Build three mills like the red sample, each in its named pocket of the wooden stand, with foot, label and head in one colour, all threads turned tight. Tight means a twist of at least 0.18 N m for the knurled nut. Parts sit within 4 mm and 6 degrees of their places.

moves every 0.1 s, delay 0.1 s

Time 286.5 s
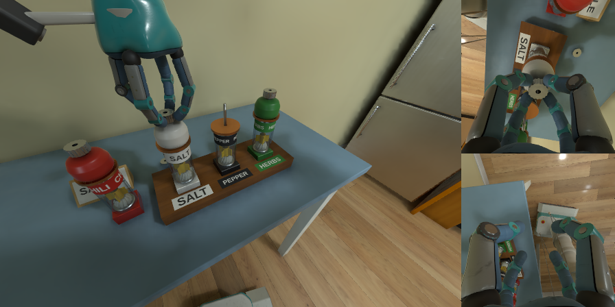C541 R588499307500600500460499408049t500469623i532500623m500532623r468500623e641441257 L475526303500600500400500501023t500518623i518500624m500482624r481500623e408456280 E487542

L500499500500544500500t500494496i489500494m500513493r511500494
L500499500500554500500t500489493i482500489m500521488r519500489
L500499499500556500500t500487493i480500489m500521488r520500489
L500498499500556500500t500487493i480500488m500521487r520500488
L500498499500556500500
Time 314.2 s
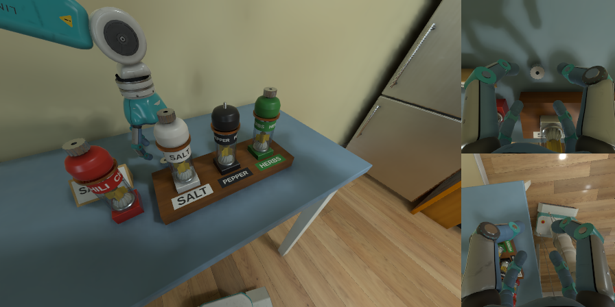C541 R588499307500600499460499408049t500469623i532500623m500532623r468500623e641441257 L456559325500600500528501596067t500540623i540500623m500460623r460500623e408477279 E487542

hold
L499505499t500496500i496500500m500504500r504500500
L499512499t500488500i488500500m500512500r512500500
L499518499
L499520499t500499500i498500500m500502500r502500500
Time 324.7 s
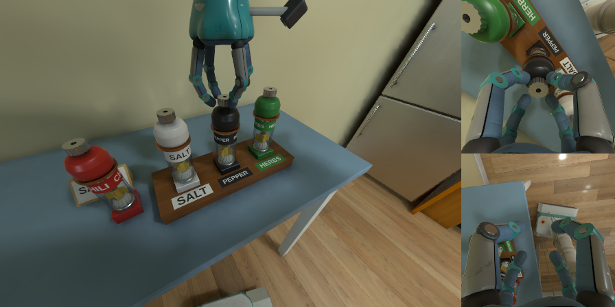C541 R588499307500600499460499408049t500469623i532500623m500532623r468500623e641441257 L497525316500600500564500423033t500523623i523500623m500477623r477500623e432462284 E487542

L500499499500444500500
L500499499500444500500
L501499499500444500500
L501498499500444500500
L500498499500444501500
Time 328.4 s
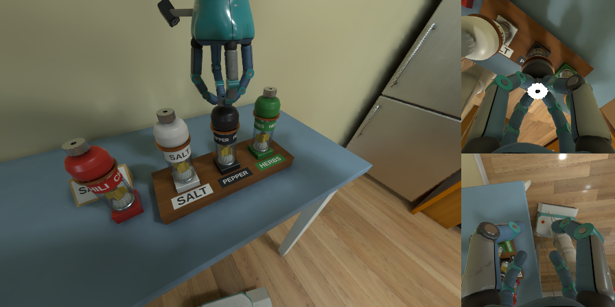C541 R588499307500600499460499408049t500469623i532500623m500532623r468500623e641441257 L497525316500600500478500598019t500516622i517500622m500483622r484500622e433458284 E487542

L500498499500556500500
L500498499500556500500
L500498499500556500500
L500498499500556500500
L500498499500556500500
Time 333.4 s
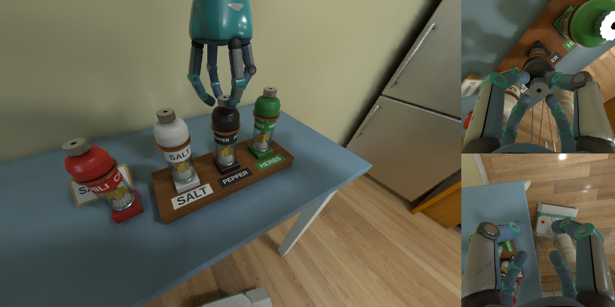C541 R588499307500600499460499408049t500469623i532500623m500532623r468500623e641441257 L497525315500600500584500554034t500524623i524500623m500477623r477500623e432460284 E487542

L500499499500444500500
L500499499500445500500
L500498499499445500500
L500498500499444500500
L500499500500444500500
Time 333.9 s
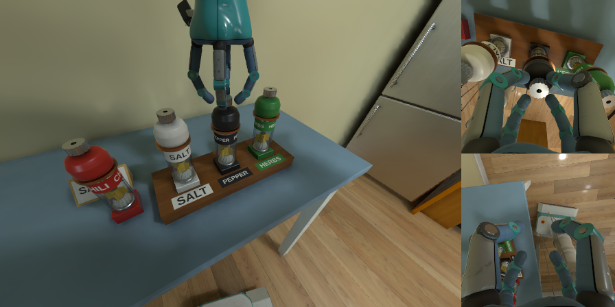C541 R588499307500600499460499408049t500469623i532500623m500532623r468500623e641441257 L497525315500600500507500600034t500524623i524500623m500477623r477500623e432459284 E487542

L500499499500444501500
L500499499500444500500
L501498499500444500500
L500498499500444500500
L500499499500445500500
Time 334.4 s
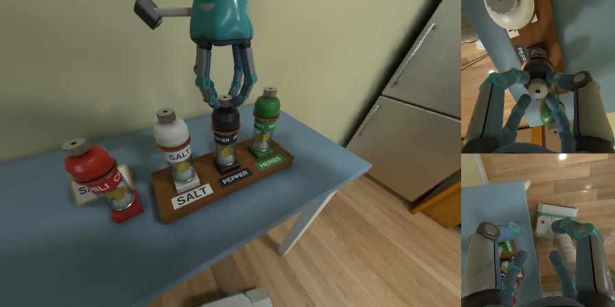C541 R588499307500600499460499408049t500469623i532500623m500532623r468500623e641441257 L497525315500600500412500548034t500524623i524500623m500477623r477500623e433456284 E487542

L500499499500448500500
L500499499500467500500
L500499500500488500500
hold
L500498499
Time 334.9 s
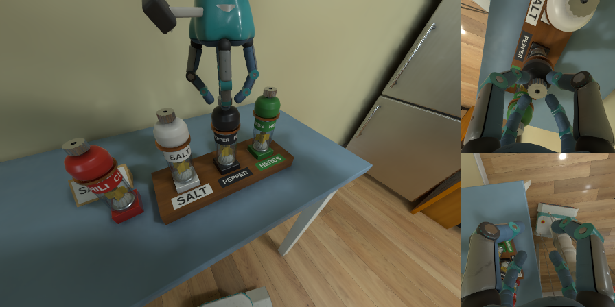C541 R588499307500600499460499408049t500469623i532500623m500532623r468500623e641441257 L497525316500600500401500490034t500524623i524500623m500477623r477500623e433454284 E487542

Lt500497500i496500500m500503500r504500500
Lt500491500i495500500m500504500
Lt500495500r505500500
Lt500496500i495500500m500504500r505500500
L500499500500504500500t500497500i495500500m500504500r505500500
L500499499500523500500m500504500
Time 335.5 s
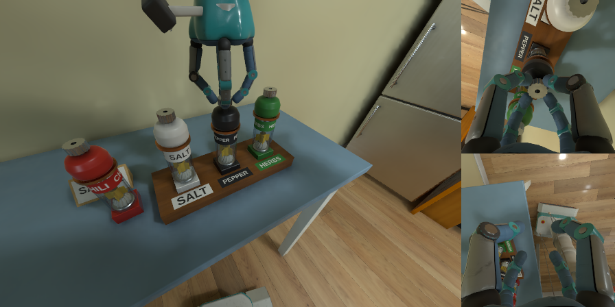C541 R588499307500600499460499408049t500469623i532500623m500532623r468500623e641441257 L497525315500600500401500490024t500518623i519500623m500480623r481500623e433454284 E487542

L500499499500543500500t500498499i495500498m500504498r504500498
L500499499500553500500t500493496i487500493m500513494r513500493
L500500499500556500500t500487493i480500488m500520489r521500488
L500499499500556500500t500487493i480500488m500520489r521500488
L500499499501556500500t500487493i480500488m500520489r521500488
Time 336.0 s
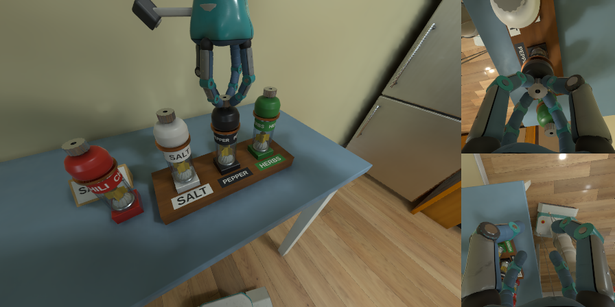C541 R588499307500600499460499408049t500469623i532500623m500532623r468500623e641441257 L497525315500600500414500551020t500516622i517500623m500482623r483500623e433456284 E487542

L501499499501556500500
L500498499500556500500m500520489r521500488
L500498499500556500500
L500499499500556500500
L500499499500556500500
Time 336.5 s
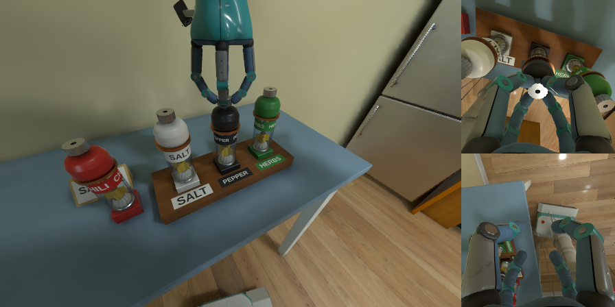C541 R588499307500600499460499408049t500469623i532500623m500531623r468500623e641441257 L497525315500600500510500599019t500515622i516500622m500483622r483500623e432459284 E487542

L500499499500556500500
L500499499500556500500
L500499499500556500500
L500499499500556500500
L500499500500556500500
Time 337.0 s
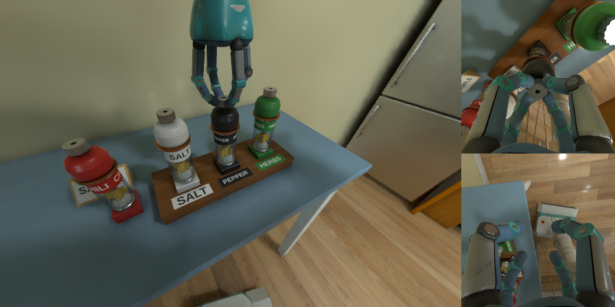C541 R588499307500600499460499408049t500469623i532500623m500532623r468500623e641441257 L497525315500600500591501542019t500515622i516500622m500483622r484500622e432461284 E487542

L500499500500556499500
L500499499500556499500
L499499499501556500500
L499499500501555500500
L500499500500555500500
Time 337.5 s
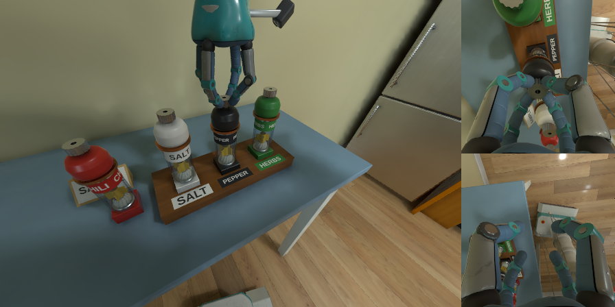C541 R588499307500600499460499408049t500469623i532500623m500532623r468500623e641441257 L497525315500600500582500443019t500515622i516500622m500483622r484500622e432462284 E487542

L500499499500556500500
L500499499500556500500
L500499499500556500500
L500499499500556500500
L500499500500556500500
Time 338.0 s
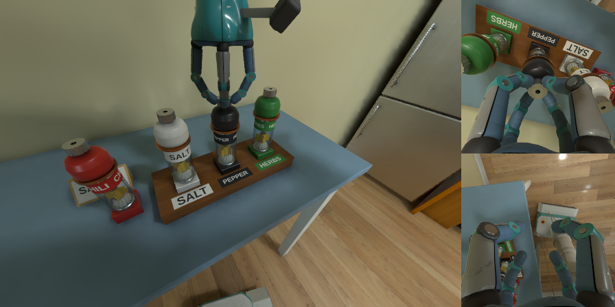C541 R588499307500600499460499408049t500469623i532500623m500531623r468500623e641441257 L497525315500600500494500400019t500515622i516500622m500483622r484500622e432463284 E487542

L500499500500556500500
L500499499500552500500
L500499499500533500500
L500499500500513500500
hold
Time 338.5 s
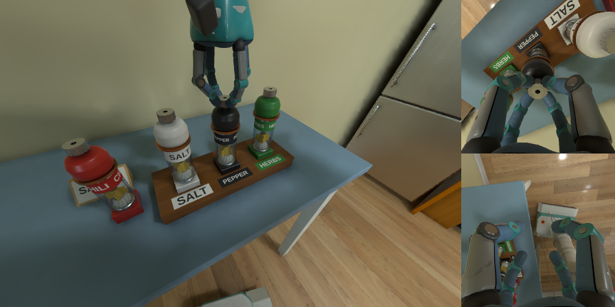C541 R588499307500600499460499408049t500469623i532500623m500532623r468500623e641441257 L497525315500600500420500440019t500515622i516500622m500483622r484500622e432464284 E487542

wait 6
Lt500493497i489500495m499511495r511500495
Lt500499500i499500500m500501500r501500500
Lt500502500i501500500m500499500r499500500
L500500500501496500500t500503500i502500500m500497500r497500500
L500500500500477500500t500504499i503500499m500497499r496500499
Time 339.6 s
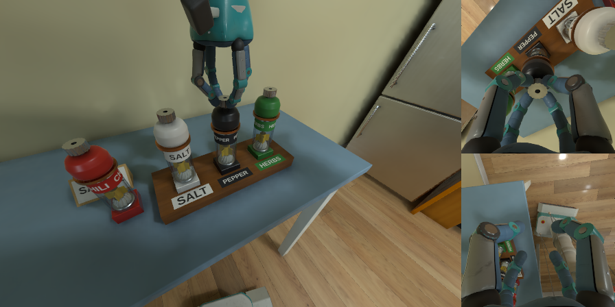C541 R588499307500600500460499408049t500469623i532500623m500532623r468500623e641441257 L497525316500600500417500444023t500517623i518500623m500481623r482500623e432464285 E487542

L500500499500456500500i503500500m500496500r496500500
L500499499500446500500i503500500m500498500r497500500
L500498499500445500500t500501500i502500500
L500498499500444500500t500502501i502500500m500499500r498500500
L500499499500444500500t500502501i502500500
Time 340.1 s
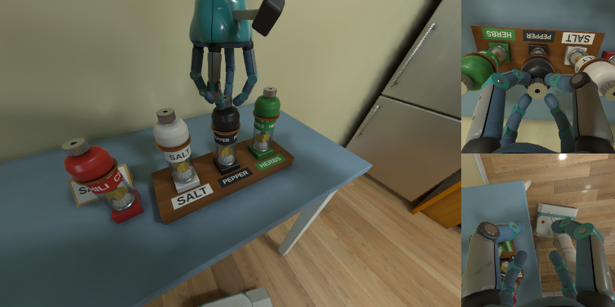C541 R588499307500600499460499408049t500469623i532500623m500532623r468500623e641441257 L497525315500600500486500401029t500521622i522500623m500478622r478500623e432463284 E487542

L500499499500444500500t500502501m500498501
L500498499500444500500
L500498499500444500500t500501500
L500499499500444500500t500501500
L500499500500444500500
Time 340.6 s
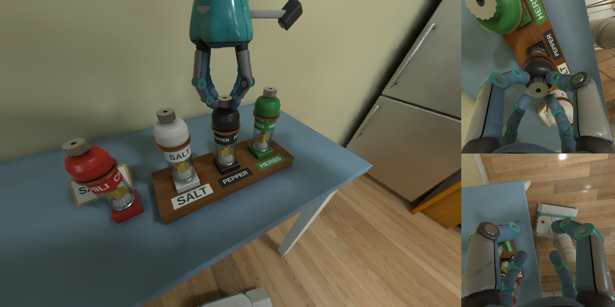C541 R588499307500600499460499408049t500469623i532500623m500532623r468500623e641441257 L497525315500600500579500438033t500523623i523500623m500476623r477500623e432462284 E487542

L500499500500444500500
L501499499500444500500
L501498499500444500500
L500498499500444500500
L500499499500444500500
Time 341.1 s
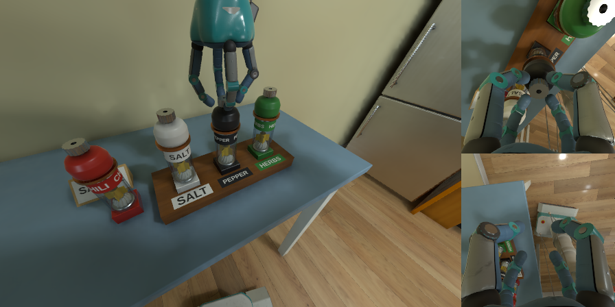C541 R588499307500600499460499408049t500469623i532500623m500532623r468500623e641441257 L497525316500600500596500526034t500524623i523500623m500476623r477500623e432461284 E487542

L500499499500445500500
L500499499500445500500
L500499499500444500500
L500499499500444500500
L500498500500444500500
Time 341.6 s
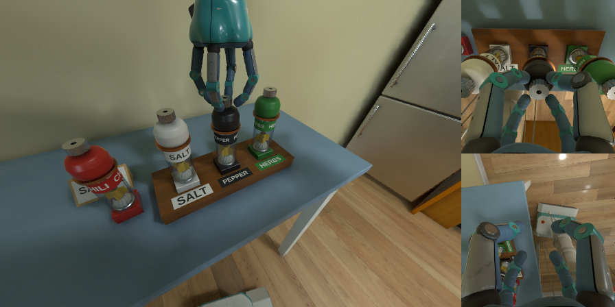C541 R588499307500600499460499408049t500469623i532500623m500532623r468500623e641441257 L497525315500600500527500596034t500524623i523500623m500476623r477500623e432460284 E487542

L500498500500444500500
L500499499500444500500
L500499499499444500500
L501498499499444500500
L501498499500444500500
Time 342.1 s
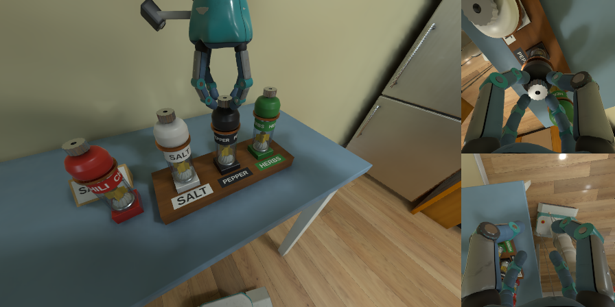C541 R588499307500600499460499408049t500469623i532500623m500532623r468500623e641441257 L497525316500600500424501565034t500524623i523500623m500476623r477500623e433458284 E487542

L500499499500444500500
L500499499500448500500
L500499499500467500500
hold
L500499499500498500500
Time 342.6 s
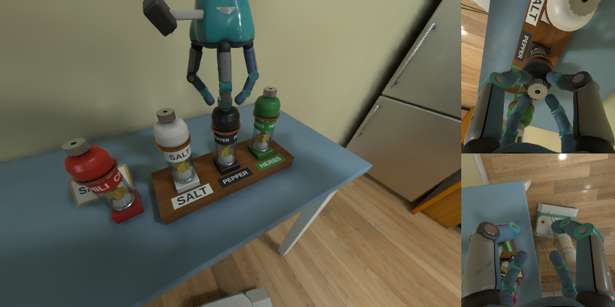C541 R588499307500600499460499408049t500469623i532500623m500532623r468500623e641441257 L497525315500600500401501489034t500524623i523500623m500476623r477500623e433455284 E487542

hold
hold
Lt500496500i497500500m500505499r503500500
Li496500500m500505499
Lt500495500i496500500m500505500r504500500
L500498500500504500500t500495500i496500500m500504500r504500500
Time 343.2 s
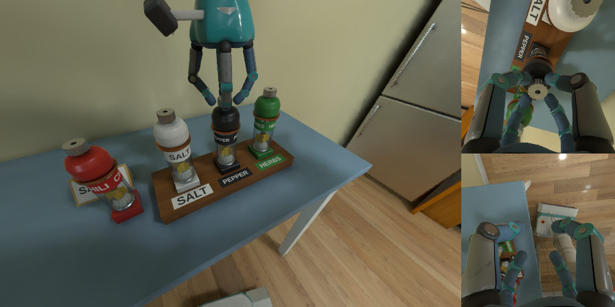C541 R588499307500600499460499408049t500469623i532500623m500532623r468500623e641441257 L497525315501600500401501489027t500520623i521500623m500480623r479500623e433455284 E487542

L500498500500523500500t500496500i496500500m500504500r504500500
L500499499500544500500t500496500i496500500m500504500r504500500
L500499499500554500500t500499500i499500500m500501500
L500499499500556500500t500494497i492500496m500510495r508500496
L500500499501556500500t500489494i484500492m500518491r515500492
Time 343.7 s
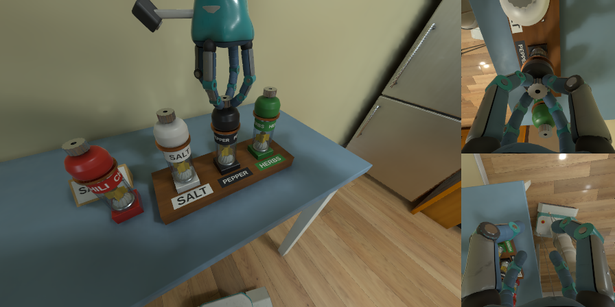C541 R588499307500600499460499408049t500469623i532500623m500532623r468500623e641441257 L497525316501600500414501550023t500517624i518500623m500481624r482500623e433457284 E487542

L500500499501556500500i486500493m500516492r513500493
L500499499500556500500i486500493r513500494
L500499500500556500500m500516492r513500493
L500499500500556500500
L500499499500556500500
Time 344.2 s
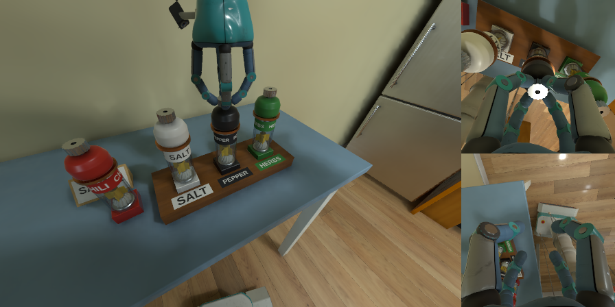C541 R588499307500600499460499408049t500469623i532500623m500532623r468500623e641441257 L497525316500600500500500600020t500516623i517500622m500483623r483500622e433459284 E487542

L500499499501556500500
L500499499501556500500
L499499499500556500500
L500499499500556500500
L500499500500556500500
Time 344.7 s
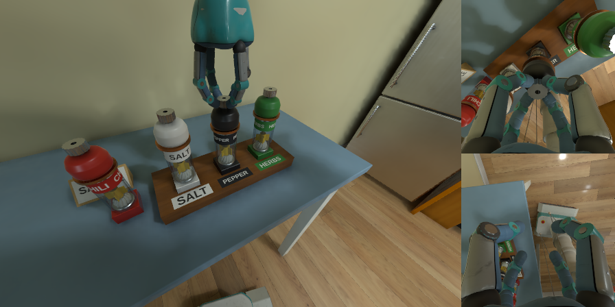C541 R588499307500600500460499408049t500469623i532500623m500532623r468500623e641441257 L497525315500600500586500551020t500516623i517500622m500483623r483500622e432461284 E487542

L500499500500556500500
L499499500500556500500
L499499499500556500500
L500499499500556500500
L500499500500556500500
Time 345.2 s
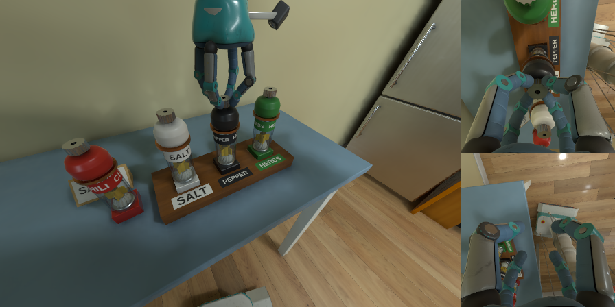C541 R588499307500600499460499408049t500469623i532500623m500532623r468500623e641441257 L497525315500600500592500462020t500516623i517500622m500483623r483500622e432462284 E487542

L500499500500556500500
L500499499500556500500
L500499499500556500500
L500499499500556500500
L500499499500556500500
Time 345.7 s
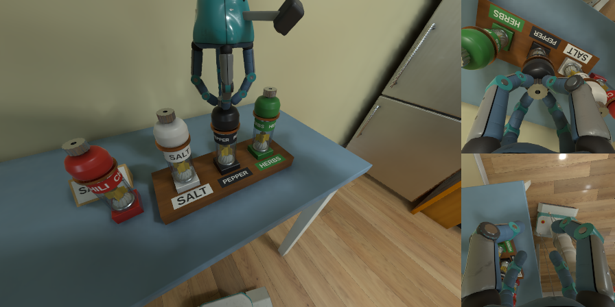C541 R588499307500600499460499408049t500469623i532500623m500532623r468500623e641441257 L497525315500600500504500400020t500516623i517500622m500483623r484500622e432463284 E487542

L499499500500556500500
L499499500500556500500
L500499500500552500500
L500499499500533500500
L500499499500513500500
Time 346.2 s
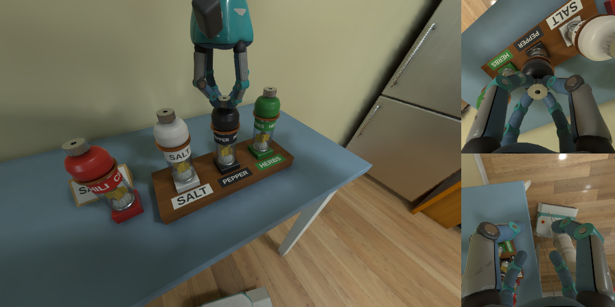C541 R588499307500600499460499408049t500469623i532500623m500531623r468500623e641441257 L497526316500600500420500441020t500516623i517500622m500483623r484500622e432464285 E487542

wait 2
Lt500492496i489500495m500512494r510500496
Lt500497499i496500499m500504499r503500499
Lt500501500i501500500m500499500r499500500
L500499499500496500500t500502500i502500500m500498500r498500500
L500499500500477500500t500503500i503500500m500497500r497500500
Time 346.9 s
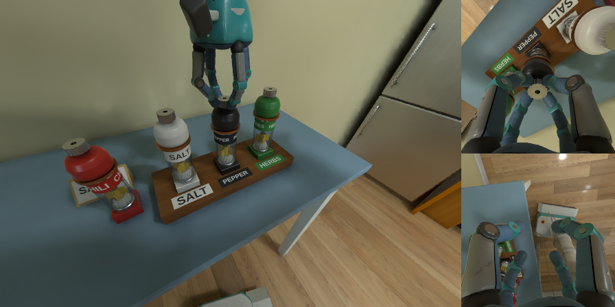C541 R588499307500600500460499408049t500469623i532500623m500532623r468500623e641441257 L497525315500600500417500444023t500517623i518500623m500481623r482500622e432464285 E487542

L500499500500456500500t500504500i504500500m500496500r496500500
L500499499500446500500t500505500i505500500m500496500r496500500
L500499499500444500500
L500498499500444501500i502500500r498500501
L500498499500444501500t500501500
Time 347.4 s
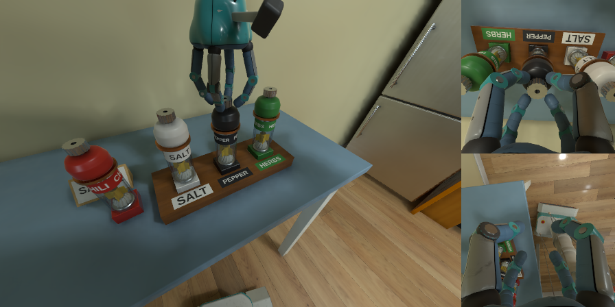C541 R588499307500600499460499408049t500469623i532500623m500532623r468500623e641441257 L497526316500600500487500401033t500523623i524500623m500477623r478500622e432463284 E487542

L501499499500444500500r499500501
L500499499500444500500
L500499500500444500500
L500499500500444500500
L500499499500444500500
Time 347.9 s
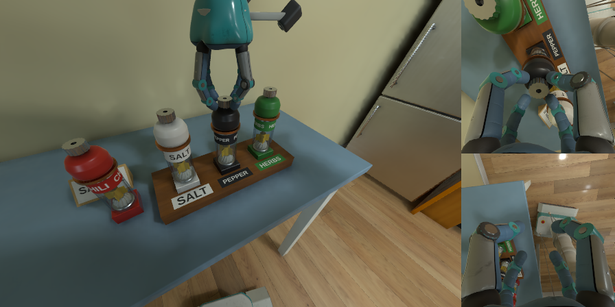C541 R588499307500600499460499408049t500469623i532500623m500532623r468500623e641441257 L497526316500600500578500438034t500523623i524500623m500476623r477500623e432462284 E487542

L500498499500444500500
L500498499500444500500
L500498499500444500500
L500499499500444500500
L500499499500444500500
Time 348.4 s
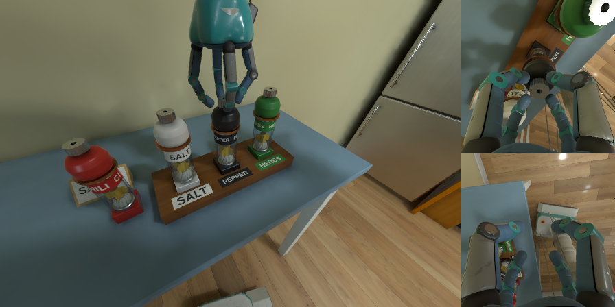C541 R588499307500600499460499408049t500469623i532500623m500532623r468500623e641441257 L497525315500600500593500536034t500523623i524500623m500476623r477500623e432461284 E487542

L501499499500445501500
L501499499500445501500
L500499499500444500500
L500498500500444500500
L500498500500444500500
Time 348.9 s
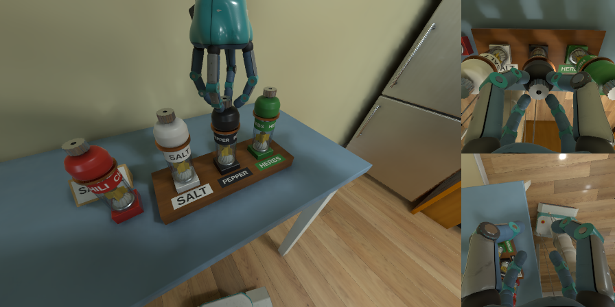C541 R588499307500600499460499408049t500469623i532500623m500532623r468500623e641441257 L497526315500600500517500599034t500523623i524500623m500476623r477500623e432460284 E487542

L500499499500444500500
L500499499500444500500
L500499499500444500500
L500498499500444500500
L500498499500444500500
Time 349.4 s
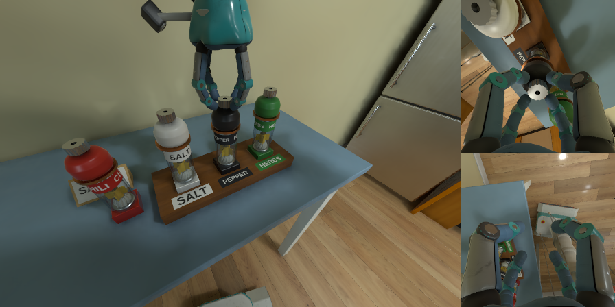C541 R588499307500600499460499408049t500469623i532500623m500531623r468500623e641441257 L497526316500600500424500565034t500523623i524500623m500476623r477500623e433458284 E487542

L501499499500444500500
L501499499499448500500
L500499499499467500500
L500499499500488500500
hold
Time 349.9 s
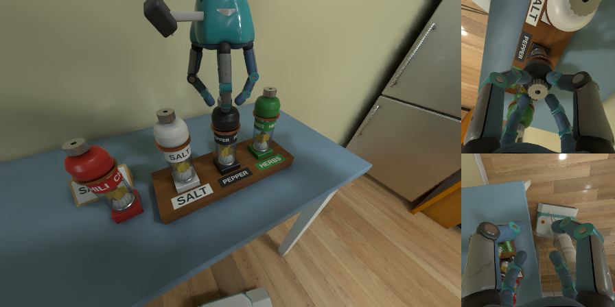C541 R588499307500600499460499408049t500469623i532500623m500532623r468500623e641441257 L497526315500600500401500489034t500523623i524500623m500476623r477500623e434455284 E487542

L500498500500500500500
hold
hold
L500499499t500496500i496500500m500504500r505500500
Lt500495500m500505500r506500500
Li496500500m500505500
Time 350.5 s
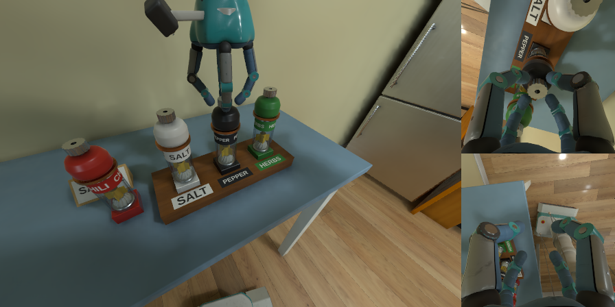C541 R588499307500600499460499408049t500469623i532500623m500532623r468500623e641441257 L497525316500600500401500489034t500523623i524500623m500476623r477500623e434455284 E487542

L500499499500503500500t500495500i495500500m500505500r506500500
L500499499500521500500t500496500i495500500m500505500
L500499499500540500500i495500500m500501499r501500499
L500499499501549500500t500496498i494500497m500508496r508500496
L500499499501551500500t500489494i484500491m500519490r519500490
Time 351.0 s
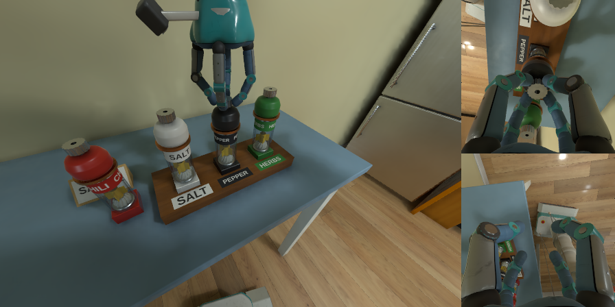C541 R588499307500600499460499408049t500469623i532500623m500532623r468500623e641441257 L497526315500600500402500519022t500517624i518500624m500481624r482500624e433456284 E487542

L500499499500551500500i484500491r519500490
L500499499500551500500t500490495i486500493m500516492r517500492
L500498499500552500500t500491495i487500493r516500492
L500498499500552500500
L500499500500551500500
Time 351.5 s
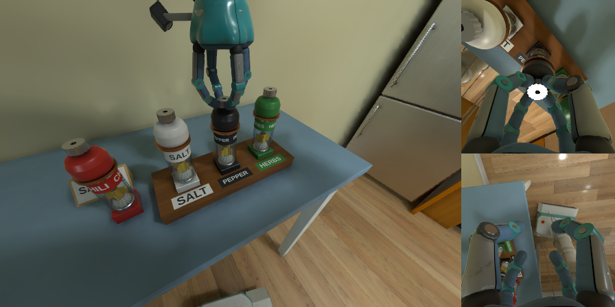C541 R588499307500600499460499408049t500469623i532500623m500532623r468500623e641441257 L497526315500600500458500591020t500516623i517500623m500483623r484500623e433458284 E487542

L500499500501551500500
L500498499501551500500t500490495i485500493m500517492r517500491
L500498499500551500500
L500499500500551500500t500489494i484500492m500517491r518500490
L500499500500551500500
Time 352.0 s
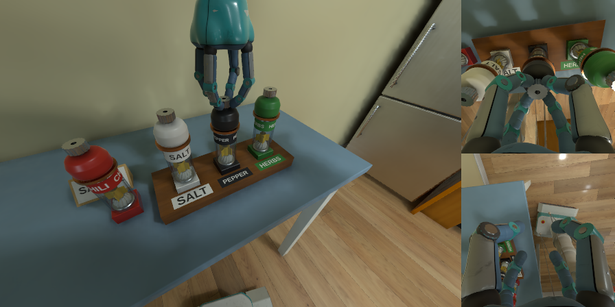C541 R588499307500600499460499408049t500469623i532500623m500532623r468500623e641441257 L497526315500600500549500587020t500516622i517500622m500483623r484500623e433460284 E487542

L500499499500551500500
L499499499500552500500
L499499499500552500500
L500498499500551500500
L500499499500551500500
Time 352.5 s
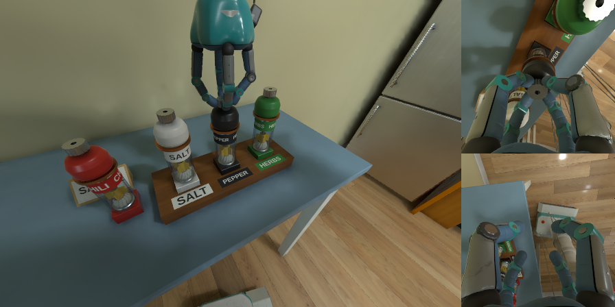C541 R588499307500600500460499408049t500469623i532500623m500532623r468500623e641441257 L497526315499600500599501510020t500516622i517500622m500483623r484500623e432462284 E487542

L500499500500550499500
L500499500500543499500
L500499500500534500500
L500499499500530500500
L500498499500530500500
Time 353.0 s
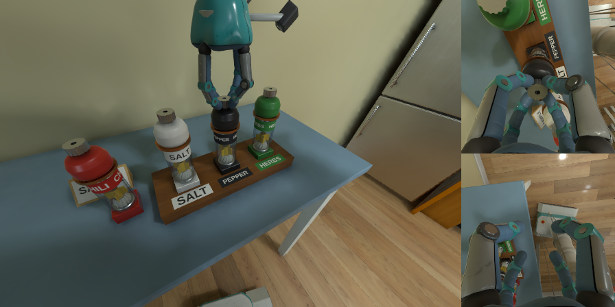C541 R588499307500600499460499408049t500469623i532500623m500532623r468500623e641441257 L497526316500600500575500434020t500516622i517500622m500483623r484500623e432463285 E487542

L500498499500530500500
L500499499500530500500
L500499499500530500500t500488494i482500490m499519490r519500489
L500498499500529500500t500486493i480500489m499521488r522500488
L500498499500522500500t500485492i478500487m499524486r524500486
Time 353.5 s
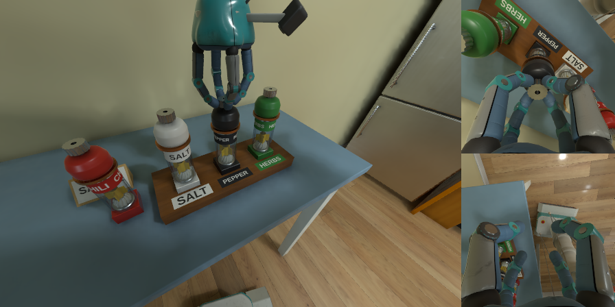C541 R588499307500600499460499408049t500469623i532500623m500532623r468500623e641441257 L497526315500600500535500406020t500516622i517500622m500483623r484500623e432463284 E487542

L500498500500514500500t500484491i477500486m499525485r525500485
L500498500500511500500m499524485
L500499499500499500500m499524486r524500485
hold
hold
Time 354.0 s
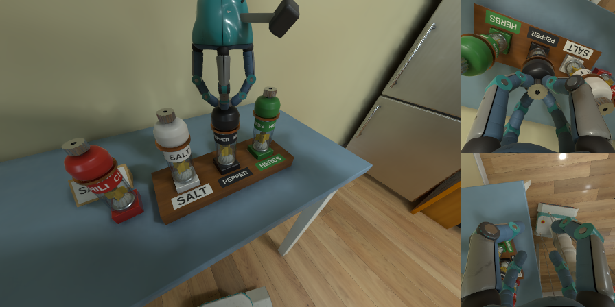C541 R588499307500600499460499408049t500469623i532500623m500532623r468500623e641441257 L497526316500600500507500400019t500516622i517500622m500483623r484500623e432463284 E487542

hold
hold
L500498499500510500500t500486493i480500489m499521488r522500488
L500498499500519500500t500489495i484500492m499517491r517500491
L500499499500523500500t500488494i483500491m499518490r518500490
L500499499500524500500t500487493i481500489m499520489r521500488
